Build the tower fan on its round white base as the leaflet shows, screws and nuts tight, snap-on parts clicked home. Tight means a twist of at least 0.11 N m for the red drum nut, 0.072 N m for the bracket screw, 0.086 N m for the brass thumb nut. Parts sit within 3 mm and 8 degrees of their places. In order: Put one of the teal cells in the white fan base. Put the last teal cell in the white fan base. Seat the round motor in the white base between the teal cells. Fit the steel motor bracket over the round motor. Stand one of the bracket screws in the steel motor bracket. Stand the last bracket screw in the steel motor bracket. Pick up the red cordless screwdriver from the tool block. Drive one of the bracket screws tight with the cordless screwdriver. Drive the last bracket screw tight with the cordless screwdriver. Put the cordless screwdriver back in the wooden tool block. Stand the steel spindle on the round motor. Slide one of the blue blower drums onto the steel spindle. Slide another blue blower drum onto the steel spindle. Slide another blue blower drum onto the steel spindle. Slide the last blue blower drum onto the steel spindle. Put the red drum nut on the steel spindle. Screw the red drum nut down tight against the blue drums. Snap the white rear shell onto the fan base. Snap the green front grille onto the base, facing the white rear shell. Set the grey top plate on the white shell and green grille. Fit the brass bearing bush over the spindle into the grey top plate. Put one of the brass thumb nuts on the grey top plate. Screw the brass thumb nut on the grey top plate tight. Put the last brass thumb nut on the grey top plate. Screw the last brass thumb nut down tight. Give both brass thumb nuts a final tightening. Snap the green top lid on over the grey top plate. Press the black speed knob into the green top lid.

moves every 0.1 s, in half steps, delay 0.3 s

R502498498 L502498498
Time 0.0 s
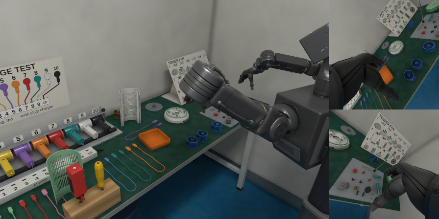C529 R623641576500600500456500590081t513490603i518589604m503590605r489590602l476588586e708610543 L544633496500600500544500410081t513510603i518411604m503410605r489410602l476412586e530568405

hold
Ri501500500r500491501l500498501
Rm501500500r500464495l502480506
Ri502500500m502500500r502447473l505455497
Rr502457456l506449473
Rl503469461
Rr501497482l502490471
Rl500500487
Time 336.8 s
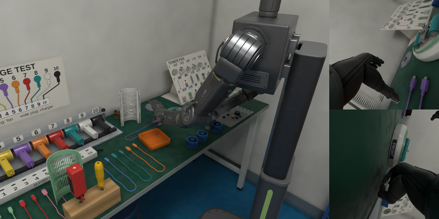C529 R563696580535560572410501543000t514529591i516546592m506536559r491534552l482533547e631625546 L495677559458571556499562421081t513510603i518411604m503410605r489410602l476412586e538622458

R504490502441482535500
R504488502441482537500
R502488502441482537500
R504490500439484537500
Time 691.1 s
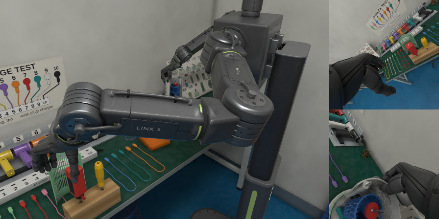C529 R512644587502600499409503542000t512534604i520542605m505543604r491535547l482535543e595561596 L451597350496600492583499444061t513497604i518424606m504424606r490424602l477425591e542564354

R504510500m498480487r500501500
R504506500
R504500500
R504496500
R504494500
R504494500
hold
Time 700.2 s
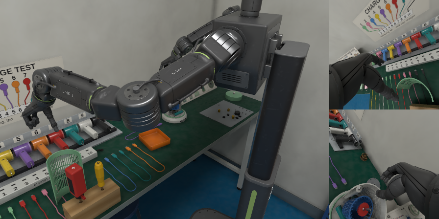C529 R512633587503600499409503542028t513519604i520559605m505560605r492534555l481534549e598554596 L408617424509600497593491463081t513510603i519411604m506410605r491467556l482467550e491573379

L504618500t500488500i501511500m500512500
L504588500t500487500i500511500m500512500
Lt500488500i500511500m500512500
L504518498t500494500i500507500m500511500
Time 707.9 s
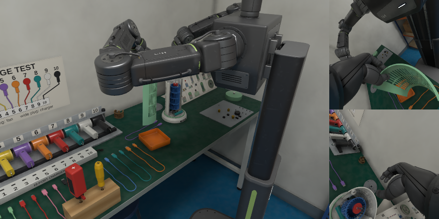C529 R512620587503600499409503542028t513519604i520559605m505560605r492534555l481534549e602550596 L496594489504600501417504445000t514465603i520456605m505458605r491464547l482465543e473562405

R502498498 B502496484
B503494472
B504492461
B505489451
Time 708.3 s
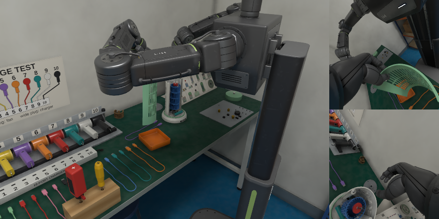C529 R513620588503600499409503542028t513519604i520559605m505560605r492534555l481534549e603550597 L496594490504600501417504445000t513465603i520456605m505458605r491464547l482465543e473562406

B506487443
B507486436
B508485430
B508484426
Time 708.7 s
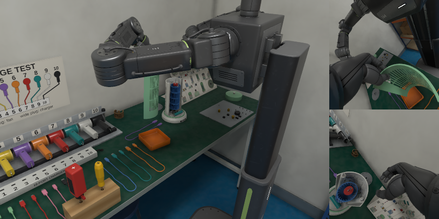C529 R525620597503600499414503551028t513519604i520559605m505560605r492534555l481534549e618550598 L498594501504600501412504453000t513465603i520456605m505458605r491464547l482465543e467562423

B508483423
B508482422
B508483424
B507484427
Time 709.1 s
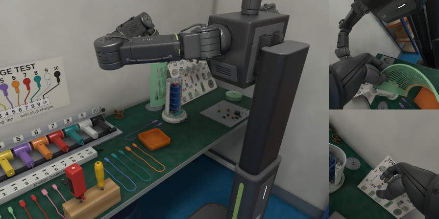C529 R558620617502600498428503569028t513519604i520559605m505560605r492534555l481534549e646550596 L510594529504600500403504474000t513465603i520456605m505458605r491464547l482465543e462562457

B507485432
B507486439
B506488446
B505491455
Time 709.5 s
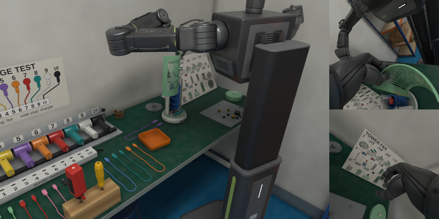C529 R596620628502600497446503584028t513519604i520559605m505560605r492534555l481534549e676550587 L529594554504600499400504498000t513465603i520456605m505458605r491464547l482465543e465562494

Lt499465477m498518487 B504493466
B502495477
B501497488
hold
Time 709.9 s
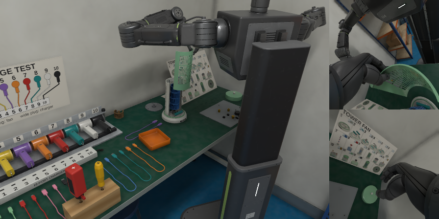C529 R624620630501600497460503592028t513519604i520559605m505560605r492534555l481534549e696550577 L545594568504600498401504514000t513465603i520456605m505458605r491464547l482465543e472562520

hold
L496500498
hold
hold
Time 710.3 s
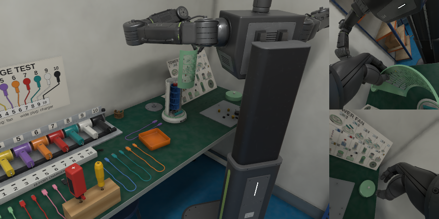C529 R631620630501600497465503593028t513519604i520559605m505560605r492534555l481534549e701550573 L550594571504600498402504519000t513465603i519456605m505458604r491464547l482465543e475562527

hold
hold
hold
L500506498
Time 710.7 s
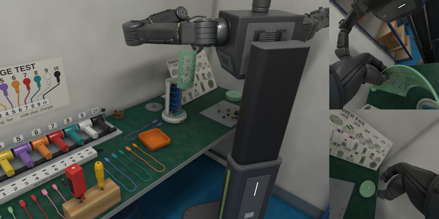C529 R631620630501600497465503593028t513519604i520559605m505560605r492534555l481534549e701550573 L550594571504600498402504519000t513465603i519456605m505458604r491464547l482465543e475562527

L500546498500498500500e498504496
L498592496498498500500e499518492
L498626496498496500500e501536490
L499640494498496500500e505548493
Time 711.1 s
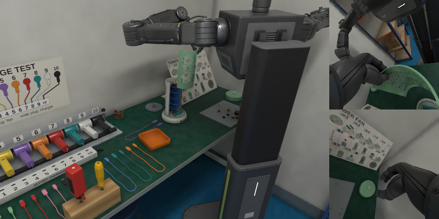C529 R631620630501600497465503593028t513519604i520559605m505560605r492534555l481534549e701550573 L550595571504600498402504519000t513465603i519456605m505458604r491464547l482465543e475562527

L496644496498496500500e509560493
L496642496498496500500
L487626505
L482604512
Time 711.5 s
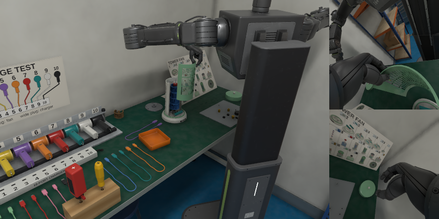C529 R631620630501600497465503593028t513519604i520559605m505560605r492534555l481534549e701550573 L550611571504600497402505517000t513465603i519456605m505458604r491464547l482465543e475567525

L482566514
hold
hold
hold
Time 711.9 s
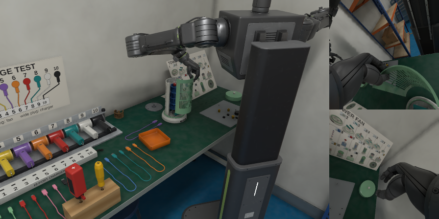C529 R631620630501600497465503593028t513519604i520559605m505560605r492534555l481534549e701550573 L548634572505600495401505515000t513465603i519456605m505458604r491464547l482465543e477576525

L500500498
hold
L493500505500498500500
L480502520500496500500
L470504529
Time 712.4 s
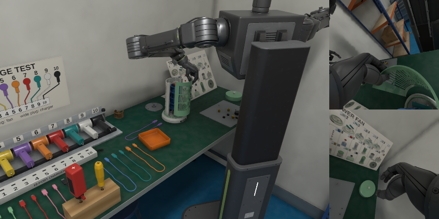C529 R631620630501600497465503593028t513519604i520559605m505560605r492534555l481534549e701550573 L547637573504600496401505515000t513465603i519456605m505458604r491464547l482465543e478578525

L468504530502496500500
L471504527
L475502521
L482502516
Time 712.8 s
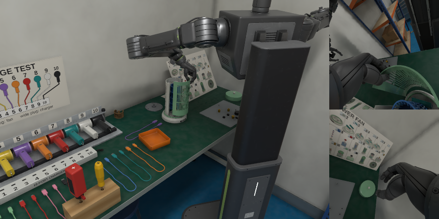C529 R631620630501600497465503593028t513519604i520559605m505560605r492534555l481534549e701550573 L544638577505600496401505514000t513465603i519456605m505458604r491464547l482465543e478578525

L489500509500500500500
hold
hold
hold
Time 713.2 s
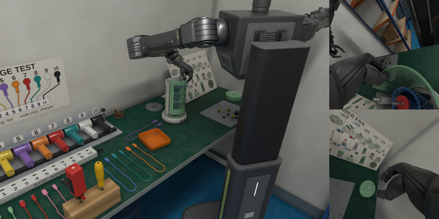C529 R631620630501600497465503593028t513519604i520559605m505560605r492534555l481534549e701550573 L540639581505600497401505513000t513465603i519456605m505458604r491464547l482465543e478578526

hold
hold
hold
L498500498
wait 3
L500500498
L500504500
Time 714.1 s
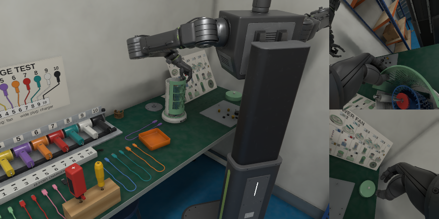C529 R631620630501600497465503593028t513519604i520559605m505560605r492534555l481534549e701550573 L539639581505600496401505513000t513465603i519456605m505458604r491464547l482465543e478579526

L500506500
L500508500
L500510498
L500510498
L500510498
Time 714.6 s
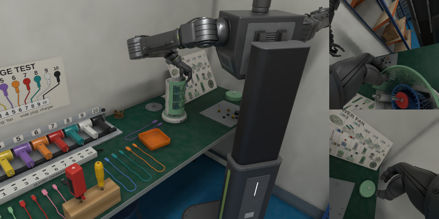C529 R631620630501600497465503593028t513519604i520559605m505560605r492534555l481534549e701550573 L539640581505600496401505513000t513465603i519456605m505458604r491464547l482465543e479579526

L500510498
L500510498
L500510498
L500510498
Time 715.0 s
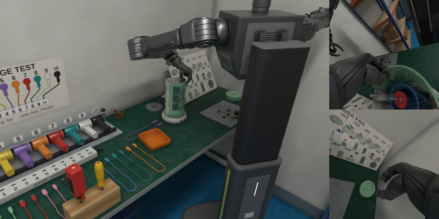C529 R631620630501600497465503593028t513519604i520559605m505560605r492534555l481534549e701550573 L539641581505600496401505513000t513465603i519456605m505458604r491464547l482465543e479580527

hold
hold
hold
hold
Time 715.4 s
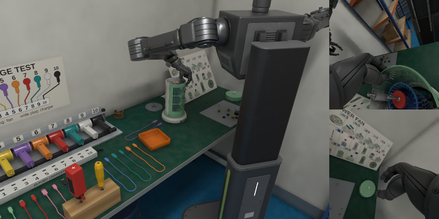C529 R631620630501600497465503593028t513519604i520559605m505560605r492534555l481534549e701550573 L539643581505600496401505513000t513465603i519456605m505458604r491464547l482465543e479581527

L498502496
L498506498
L498512498
L498516498
L498516498
hold
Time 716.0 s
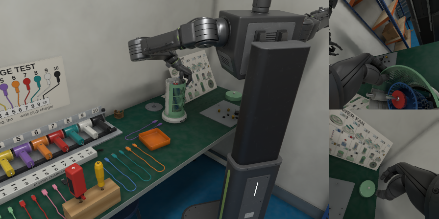C529 R631620630501600497465503593028t513519604i520559605m505560605r492534555l481534549e701550573 L539644581505600496401505513000t512465603i519456605m505458604r491464547l482465543e480581527

hold
Lt507463474
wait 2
L498508498
L498504496
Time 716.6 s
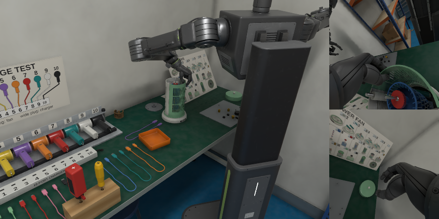C529 R631620629501600497465503593028t513519604i520559605m505560605r492534555l481534549e701550574 L539644581505600497401506513000t514465603i519456605m505458604r491464547l482465543e480581527

L498498496e500492504
L500494496
L500492496
hold
hold
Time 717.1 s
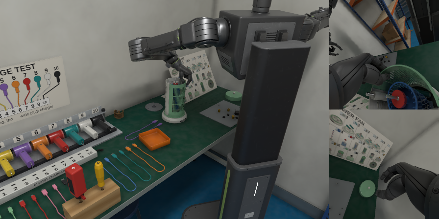C529 R631620630501600497465503593028t513519604i520559605m505560605r492534555l481534549e701550573 L539644582505600496401505513000t514465603i519456605m505457604r491464547l482465543e480581527

hold
L500496498
L500498498
hold
hold
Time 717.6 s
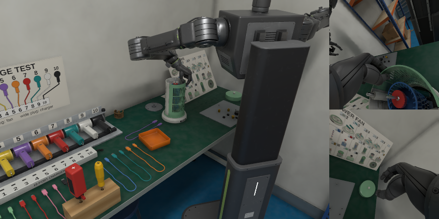C529 R631620630501600497465503593028t513519604i520559605m505560605r492534555l481534549e701550573 L539644581505600496401505513000t514465603i519456605m505457604r491464547l482465543e479580527

Lt502479490i498510495m499510494
Lt499500500i500501500m500501500
Lt500501500i500499500m500499500
Lt500501500i499499500m499499500
L498500496t500501499i500498499m500498499
Lt500502499i500497499m500498499
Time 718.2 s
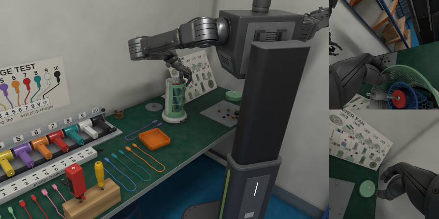C529 R631620630501600497465503593028t513519604i520559605m505560605r492534555l481534549e701550573 L539644582505600496401505513000t514467604i520455605m506456605r491464547l482465543e480580527

Lt499508500i500491500m500490500r500500502l500500502
Lt499512501i500487501m499485500r500501503l500501502
Li500490501m499488501r500502506l500502505
Ll500501503
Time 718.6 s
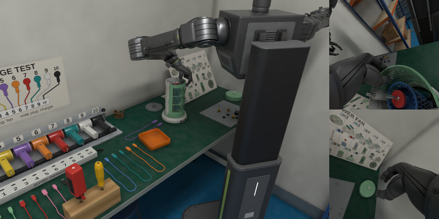C529 R631620630501600497465503593028t513519604i520559605m505560605r492534555l481534549e701550573 L539644581505600496401505513003t514469603i520452604m506453604r491464547l482465543e479580527

Lt499503500r500500503
Lr500500502l501500501
Ll501500501
Lr500500502l501500501
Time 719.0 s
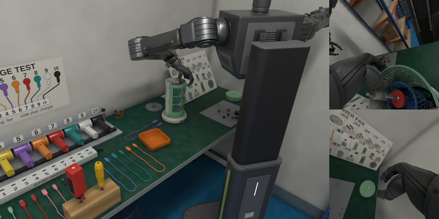C529 R631620630501600497465503593028t513519604i520559605m505560605r492534555l481534549e701550573 L539644581505600496401505513027t513480604i520440605m505440605r491466553l481467547e479580527

Ll500500501
Ll500500501
L500486498l500500501
L500464498l500500501
L500434498
L500406498
L500410496
